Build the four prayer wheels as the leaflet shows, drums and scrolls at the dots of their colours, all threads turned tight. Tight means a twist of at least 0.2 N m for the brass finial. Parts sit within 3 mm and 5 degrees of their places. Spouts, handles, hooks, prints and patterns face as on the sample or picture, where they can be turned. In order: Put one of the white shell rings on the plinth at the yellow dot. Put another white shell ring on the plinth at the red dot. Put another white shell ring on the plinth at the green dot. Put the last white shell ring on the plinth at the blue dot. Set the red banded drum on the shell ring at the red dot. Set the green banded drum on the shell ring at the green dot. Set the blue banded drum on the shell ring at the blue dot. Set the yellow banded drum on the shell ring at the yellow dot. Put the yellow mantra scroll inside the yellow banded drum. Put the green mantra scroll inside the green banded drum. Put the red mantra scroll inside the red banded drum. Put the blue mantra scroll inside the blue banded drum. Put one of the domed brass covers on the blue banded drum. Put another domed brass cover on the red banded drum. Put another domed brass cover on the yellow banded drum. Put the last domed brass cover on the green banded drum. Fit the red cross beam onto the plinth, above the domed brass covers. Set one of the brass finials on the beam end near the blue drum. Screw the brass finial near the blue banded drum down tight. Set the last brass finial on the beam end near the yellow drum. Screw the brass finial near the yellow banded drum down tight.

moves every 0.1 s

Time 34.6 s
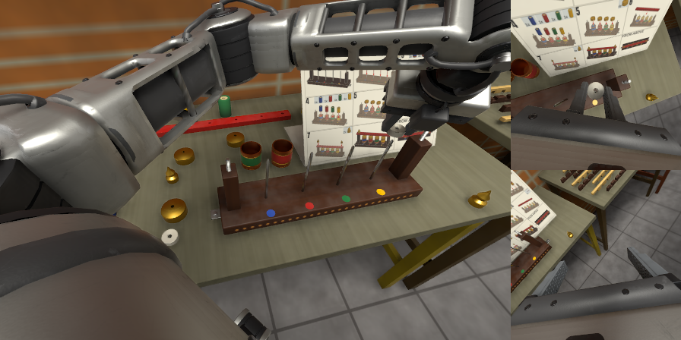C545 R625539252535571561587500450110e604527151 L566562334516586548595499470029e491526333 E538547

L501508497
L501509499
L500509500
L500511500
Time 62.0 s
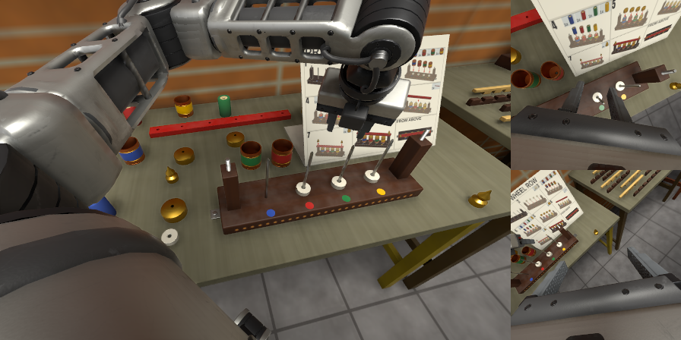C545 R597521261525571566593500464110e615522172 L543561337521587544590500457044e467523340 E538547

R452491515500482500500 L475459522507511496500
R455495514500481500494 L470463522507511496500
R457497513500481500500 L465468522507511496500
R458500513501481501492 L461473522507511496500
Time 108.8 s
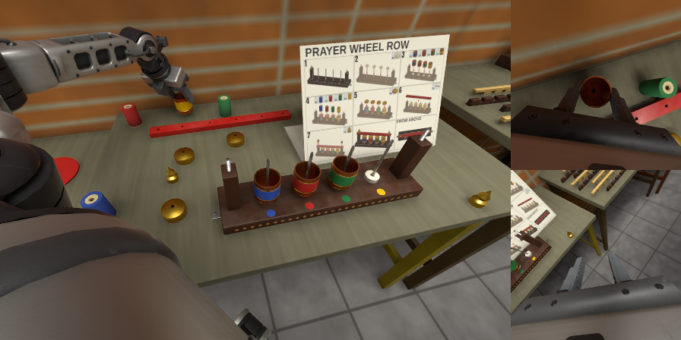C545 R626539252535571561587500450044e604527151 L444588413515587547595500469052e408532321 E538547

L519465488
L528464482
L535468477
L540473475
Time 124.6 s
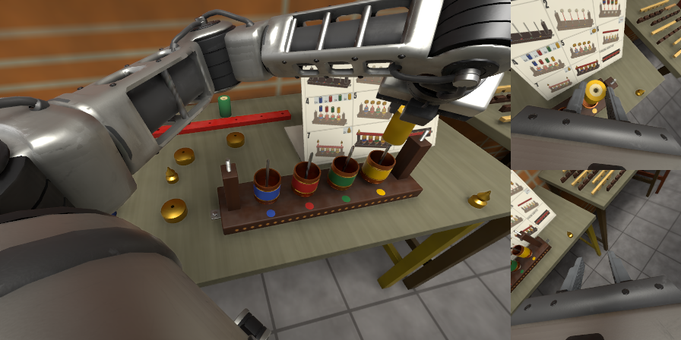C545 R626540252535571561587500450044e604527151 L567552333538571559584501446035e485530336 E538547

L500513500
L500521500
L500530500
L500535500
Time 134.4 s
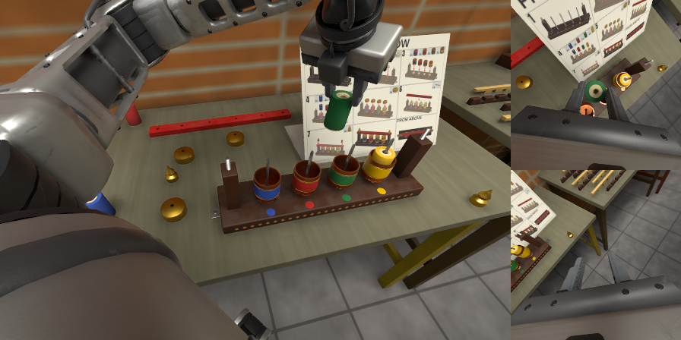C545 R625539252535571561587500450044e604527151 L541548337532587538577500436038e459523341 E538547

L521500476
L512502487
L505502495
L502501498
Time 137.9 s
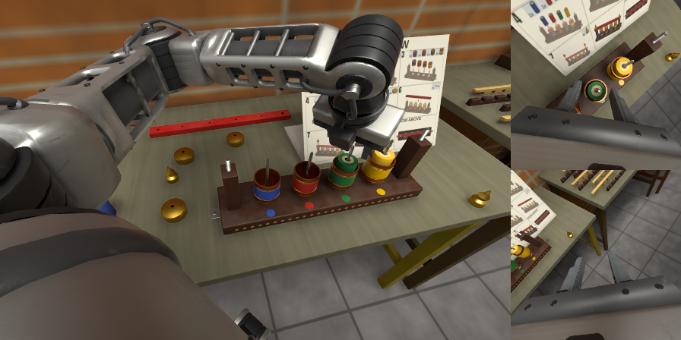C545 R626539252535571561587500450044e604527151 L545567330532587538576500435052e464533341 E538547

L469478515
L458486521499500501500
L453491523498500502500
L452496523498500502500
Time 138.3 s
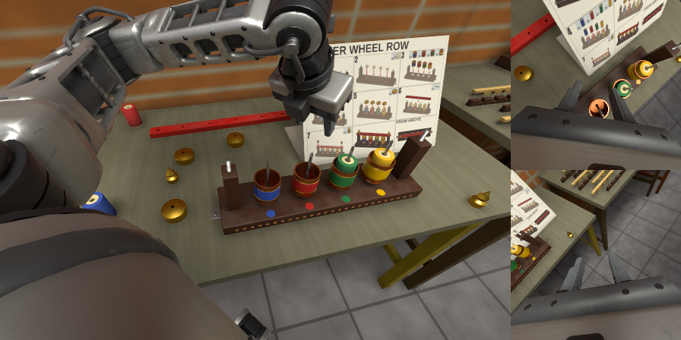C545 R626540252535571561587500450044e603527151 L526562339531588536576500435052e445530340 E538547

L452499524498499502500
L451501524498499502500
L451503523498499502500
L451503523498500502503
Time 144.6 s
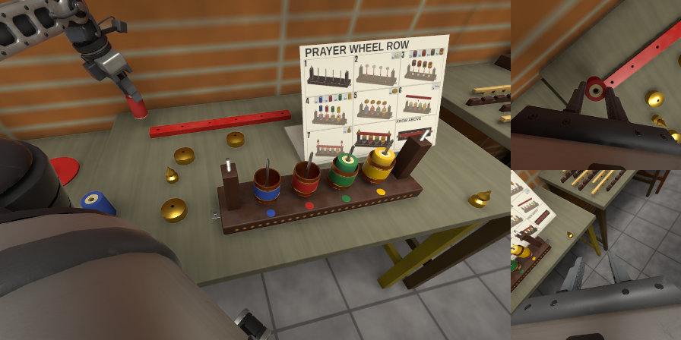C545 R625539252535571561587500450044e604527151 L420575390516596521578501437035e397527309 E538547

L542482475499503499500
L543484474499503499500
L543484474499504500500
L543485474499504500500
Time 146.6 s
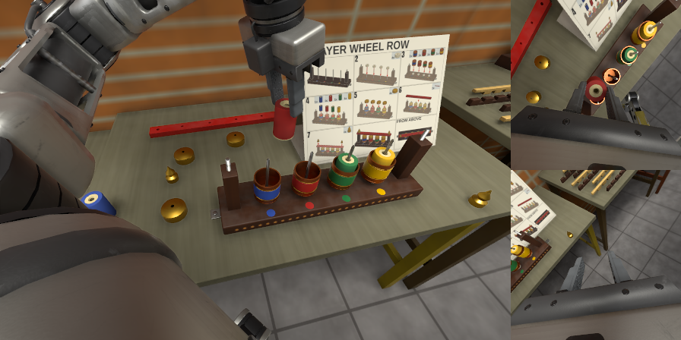C545 R626539252535571561587500450044e604527151 L516549331520597515558500418035e438524338 E538547

L537499478500502499500
L526501485
L515502491
L507502496500500500500
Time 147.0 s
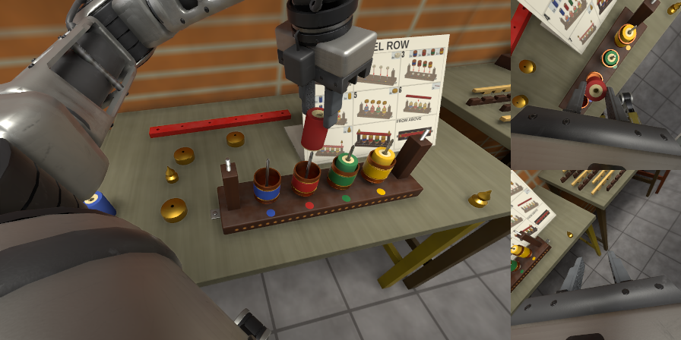C545 R625539252535571561587500450044e604527151 L526549325522597515557500418035e451523340 E538547

L503501498
hold
hold
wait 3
L500503500
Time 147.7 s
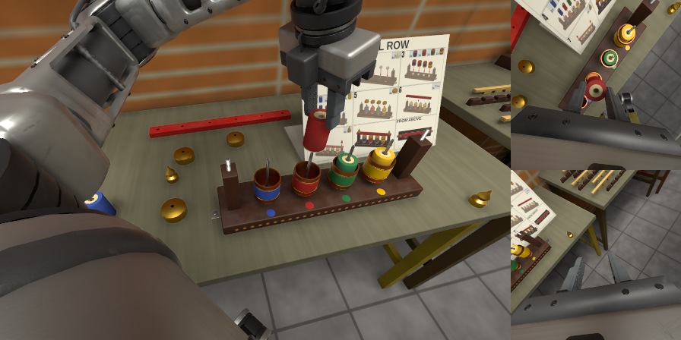C545 R625539252535571561587500450044e604527151 L527549325521597515557500418035e452523340 E538547

L500507499
L499509499
L499510499
L500511500
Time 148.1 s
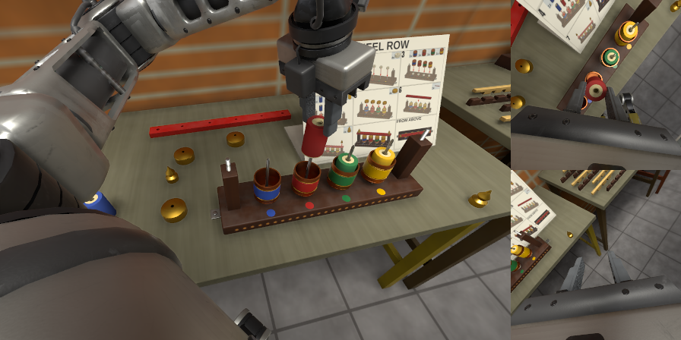C545 R625539252535571561587500450044e604527151 L526553324521597515557500418035e452525340 E538547

L501513500
L500522500
L500530500e493511500
L500535500e492512499
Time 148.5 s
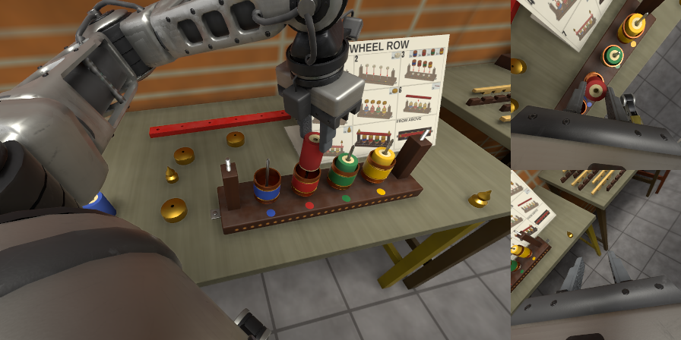C545 R625539252535571561587500450044e604527151 L527562324521597515557500418035e450529340 E538547

L500535500
L500529500
L500520500
L500512500
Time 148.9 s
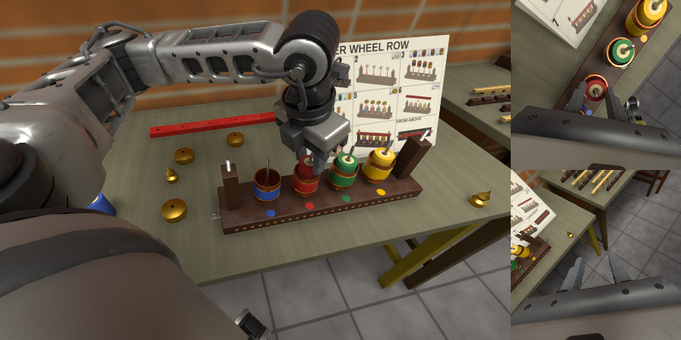C545 R625540252535571561587500450044e604527151 L527575324521597515557500418035e448534340 E538547

L499508500
L500504500
hold
hold
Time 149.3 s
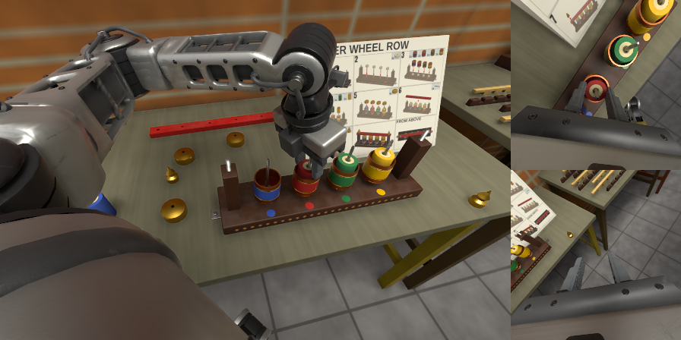C545 R626540252535571561587500450044e604527151 L527577324521597515557500418035e448535340 E538547

L500500500500500500516
hold
hold
hold
L500497500
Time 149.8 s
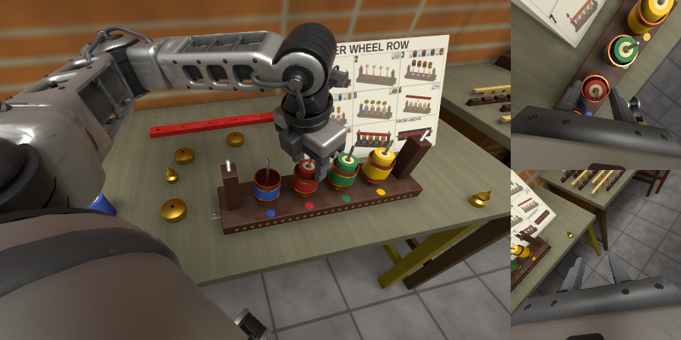C545 R626540252535571561587500450044e604527151 L526577324521597515557500418051e448535340 E538547

L500492500
L499481499
L498469498
L496461494
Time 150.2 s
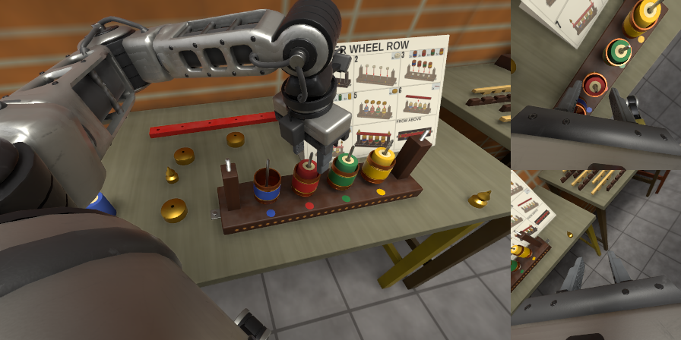C545 R625540252535571561587500450044e604527151 L526569324521596515557500418051e448532340 E538547

L492456490
L489454486
L488455484e499470498
L487459482e496466496
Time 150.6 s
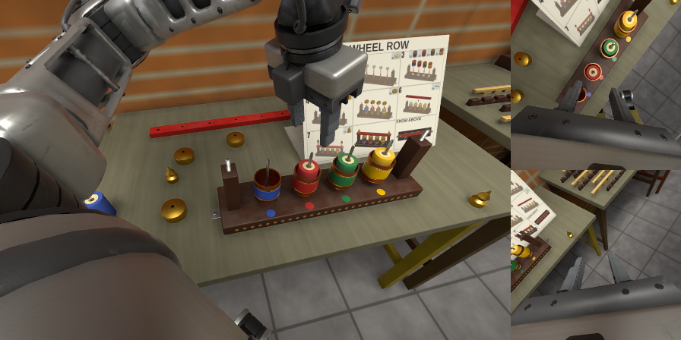C545 R626540252535571561587500450044e604527151 L522549318522596515557500418051e449521340 E538547

L486463482e493467494
L487472484e493474494
L490485488e495486496
L494494493
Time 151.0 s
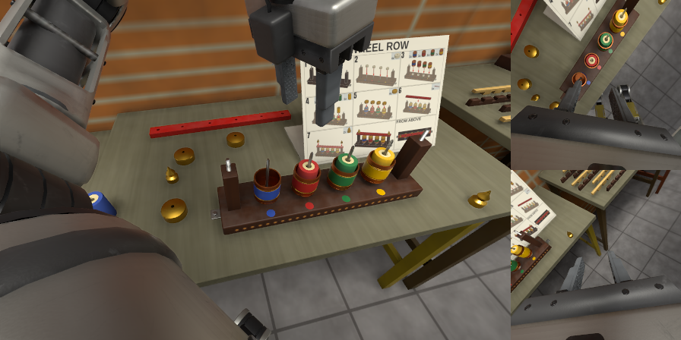C545 R626540252535571561587500450044e604527151 L516537312521596515557500418051e447510338 E538547

L498498497
hold
hold
hold
B500500504
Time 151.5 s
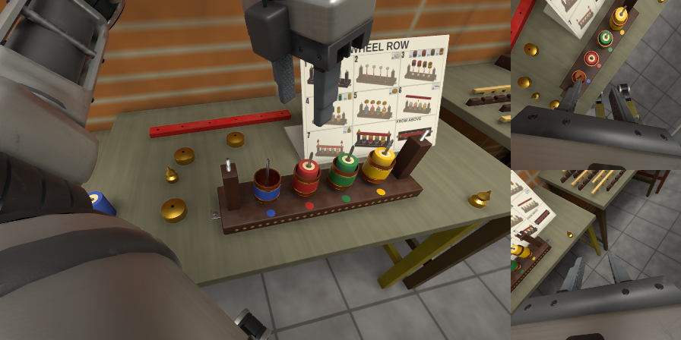C545 R626540252535571561587500450044e604527151 L516536311521597515557500418051e447510337 E538547

B500500518
L499500500 B500500536
R499500501 B500500551
R499500502 L499500501 B500500559
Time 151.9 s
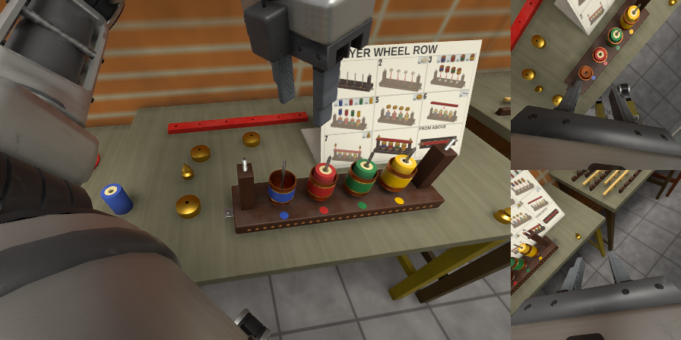C545 R625540255534571562588500452044e605527153 L513537311521597516559500419051e444510336 E538547

B500500559
B500500551
B500500536
R501500499 B500500518
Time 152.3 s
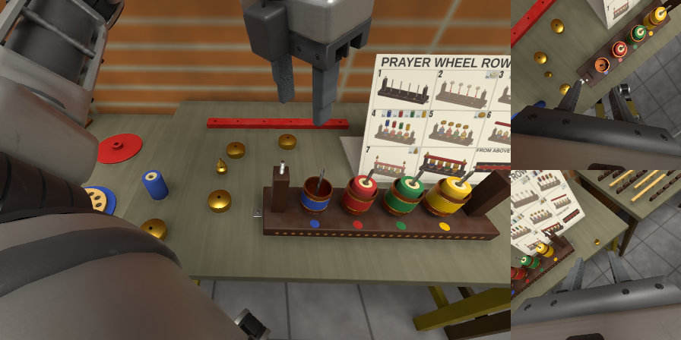C547 R626541255534571562587500451044e607528154 L515538312521597515558500419051e446511337 E538547

R501500498
L501500499
hold
hold
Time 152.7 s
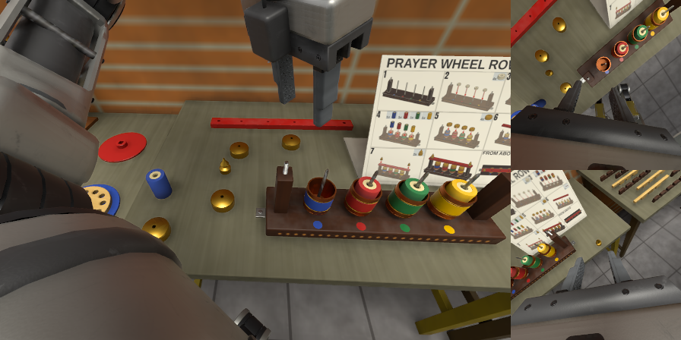C547 R627541254535571562587500450044e605528153 L516538312521597515558500418051e447511338 E538547

hold
E496500
E478503
E454506
E438508
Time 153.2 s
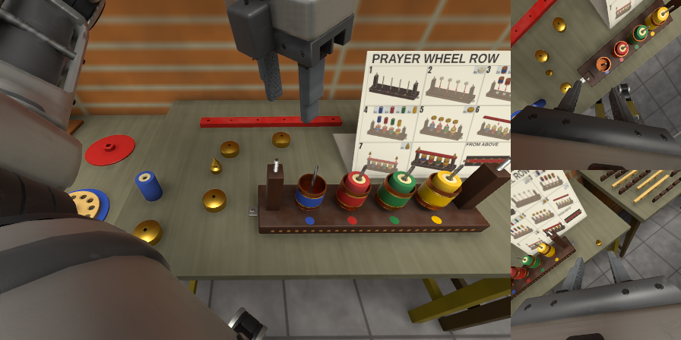C547 R625541260532571563589500455044e609528158 L512538312520597516561500421051e442511335 E534547

E442508
hold
hold
hold
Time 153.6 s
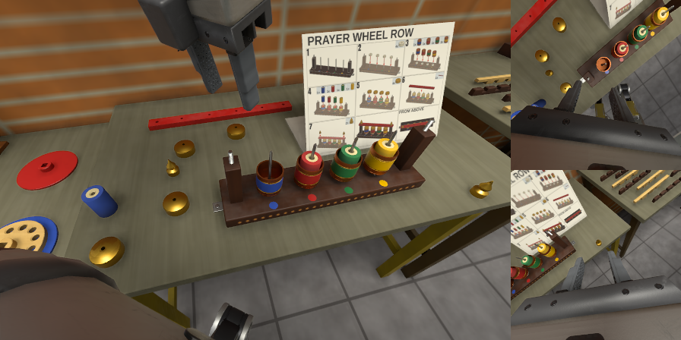C547 R615539285518571569597500475044e621526182 L493536312516597520577500436051e420509320 E523549

hold
hold
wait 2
L494500503
L485501506500501500500
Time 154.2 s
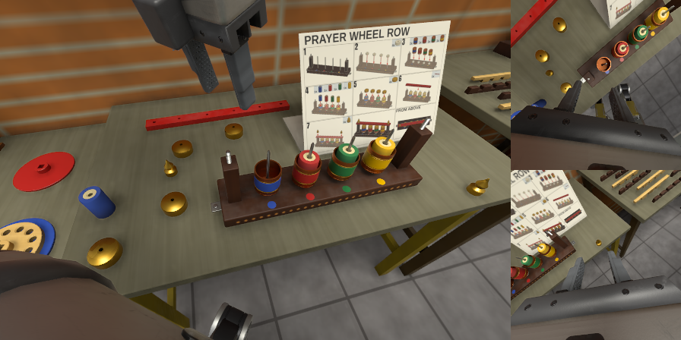C548 R615539286517571569597500476044e621526183 L492536313516597520577500437051e418510318 E522549

L473505509500504500500
L463511510500508500500
L456517509500512500500
L453521508500515500503
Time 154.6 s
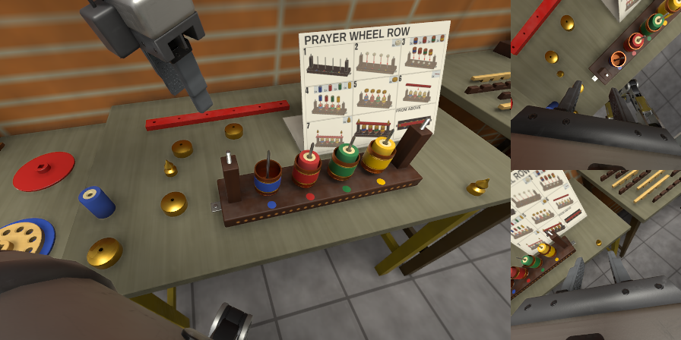C548 R614539286517571569597500476044e621526183 L477540317519596518570500428051e401518309 E522549

L453524505500517500500
L454526503500518501500
L455527501500519501500
L456528499500519500500
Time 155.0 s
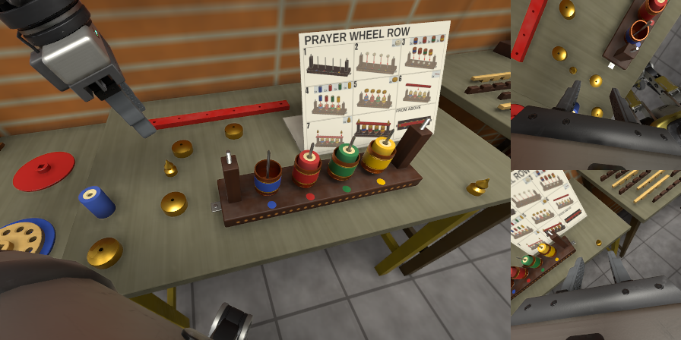C548 R615539286517571569597500476044e621526183 L456552319523597512548500412054e382526286 E522549

L457529497500519500500e479506444
L457530495500519501503e486505449
L458532493500518501500e491503452
L459533491501517500500e495502455
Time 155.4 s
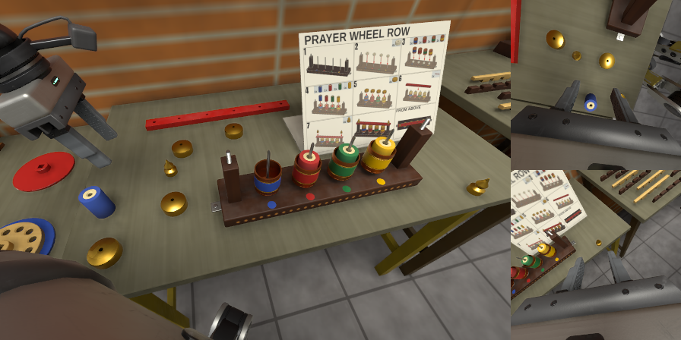C548 R614539286517571569597500476044e621526183 L438565316525597505522499403057e376528262 E522549

L463532489501514500500e497502460
L469529487500511501500e499501468
L479521489500506501500
L488513493
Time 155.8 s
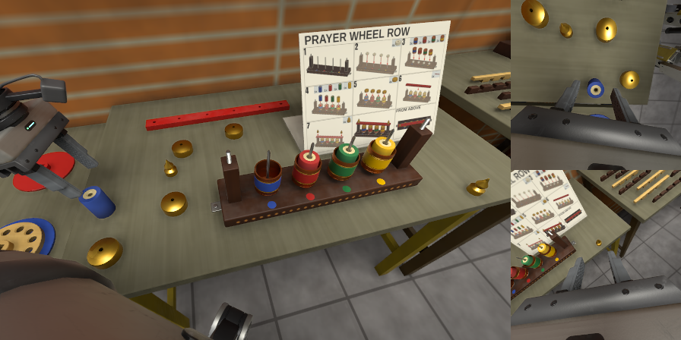C548 R614539286517571569597500476044e621526183 L424577312526596502507500400057e375529247 E522549

L495507496
L498503499
hold
L499500500
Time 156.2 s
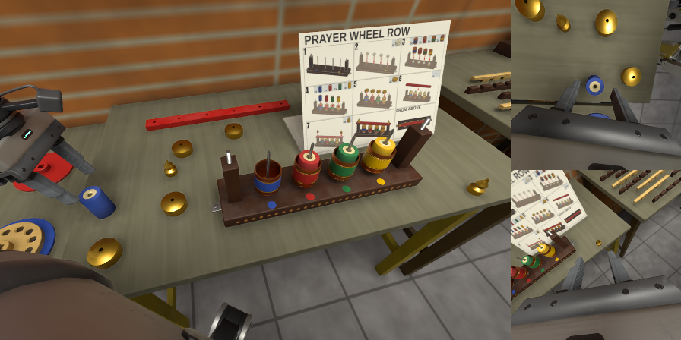C548 R614539286517571569597500476044e621526183 L423579311526597502506500400057e376528245 E522549

hold
hold
hold
L501506500
L501512500500501500500
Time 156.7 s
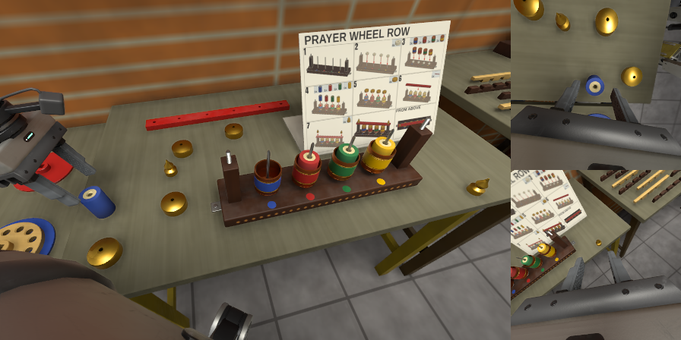C548 R614539286517571569597500476044e621526183 L423581311526597502506500400057e376528245 E522549

L500515500
L500514500
L500511500
L500508500
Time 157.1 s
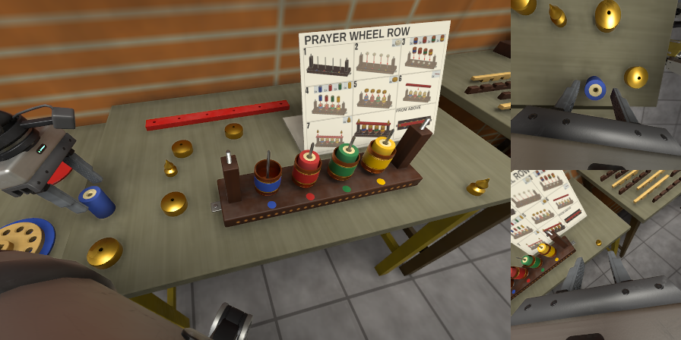C548 R614539286517571569597500476044e621526183 L423587311526597501506500400057e376528246 E522549

L500504500
hold
L500500500
L500500500500500500496
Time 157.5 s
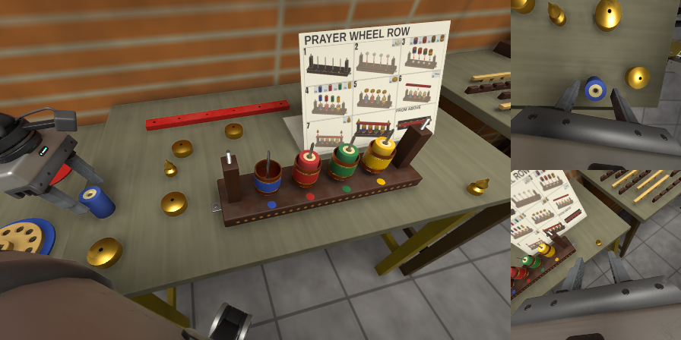C548 R614539286517571569597500476044e621526183 L423587311526597502506500400056e376527246 E522549

hold
L500500500500500500496
hold
L500500500500500500496
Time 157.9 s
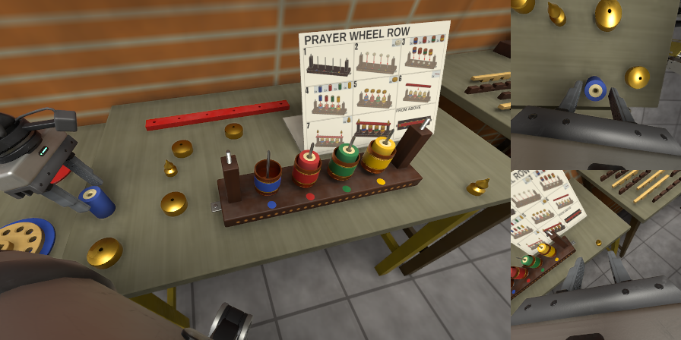C548 R614539286517571569597500476044e621526183 L423587311526597502506500400045e376527246 E522549

hold
L500500500500500500496
hold
L500500500500500500496
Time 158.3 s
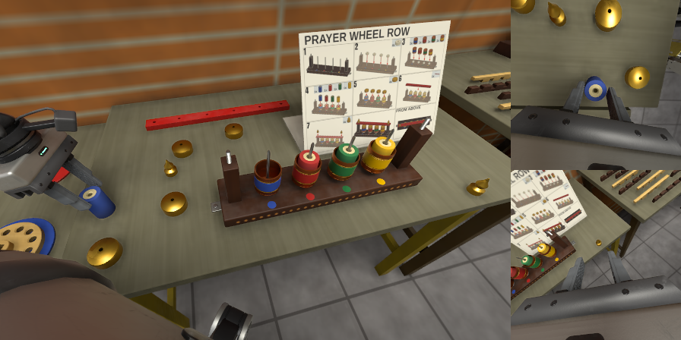C548 R614539286517571569597500476044e621526183 L423587311526597502506500400037e376527246 E522549

hold
L500500500500500500496
hold
L500500500500500500496
hold
L500500500500500500505
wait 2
L500494500
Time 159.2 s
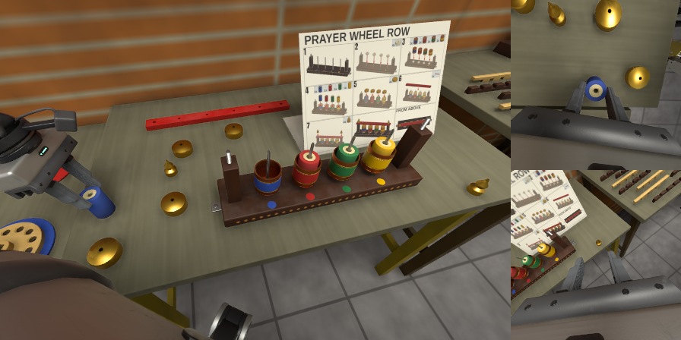C548 R614539286517571569597500476044e621526183 L423587311526597502506500400037e376527246 E522549

L501486500
L506474501500499500500e499505503
L513465502
L523462502500499500500
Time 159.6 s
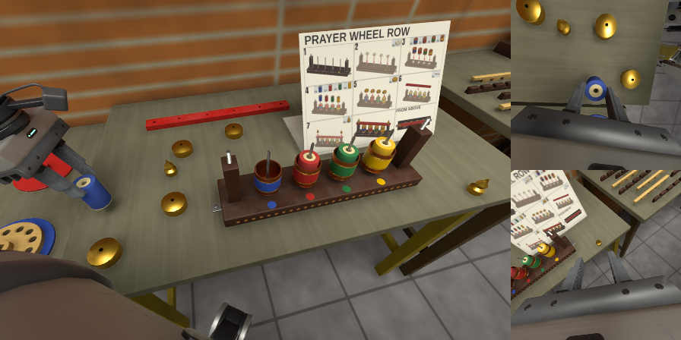C548 R614539286517571569597500476044e621526183 L425577311526597502507500400037e375529248 E522549

L532463503500498500500
L538466504499497500500
L541469505499497499500
L543473505500497499500
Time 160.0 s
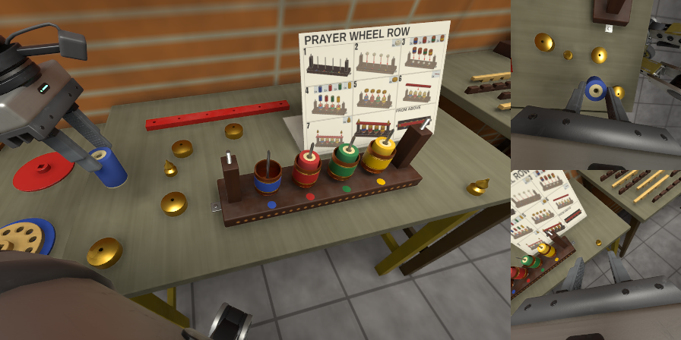C548 R614539286517571569597500476044e621526183 L441561313525597502510500401037e376528264 E522549

L545475505500497499500
L546477505500497500500
L547479505500497500500
L548481505500496499500
